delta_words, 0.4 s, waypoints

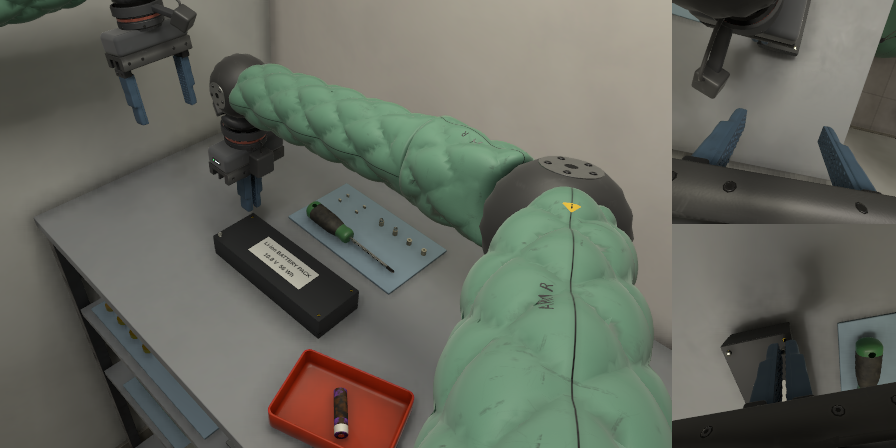R -116 622 744, 0 100 0, 70 0 72, 6. L -238 470 778, 15 98 -14, -69 0 -72, 74. Base. Camera 698, 2 67 74, 100 -4 0

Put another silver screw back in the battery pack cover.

R right 1 down 18 near 1 close 6 L right 0 tipaway 0 B500500500
